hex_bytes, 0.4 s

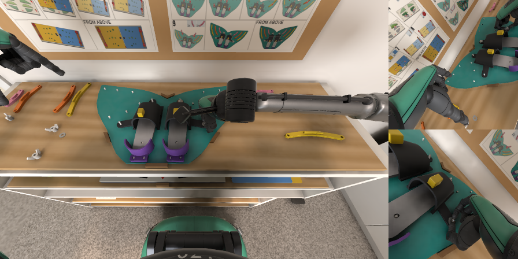R 37 369 277, -1 100 0, -25 -1 97, 4, tips 17 32 107, 19 59 108, 7 44 65, -10 42 57, -22 41 52. L -349 196 256, 0 100 0, -53 0 -85, 70, tips 15 11 123, 16 -104 124, 6 -43 74, -10 -40 67, -21 -39 62. Base. Head 0 43. Camera 386, 0 82 57, 100 0 0

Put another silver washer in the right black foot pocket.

800800800800800800EA380A7BF80E7FE84F80E8008008008008008008008008007A587C8ED8048028818ED80273F7B78018EB75D800800800800800800800800800800800800800800
